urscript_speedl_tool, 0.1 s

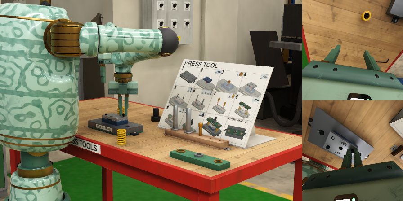R -107 366 1770, 0 100 -1, 100 0 2, 8. L -180 280 2082, -1 100 0, -73 0 -69, 72. Base. Camera 439, 0 18 98, 100 0 0

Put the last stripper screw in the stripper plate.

speedl(in_tool([-0.002, -0.003, 0.001, 0.01, 0.00, 2.22]), a=5) # right
rq_move(255) # right
speedl(in_tool([0.000, 0.000, 0.000, 0.00, 0.00, 0.00]), a=5) # left
rq_move(88) # left
set_base([0.000, 0.000, 0.00])
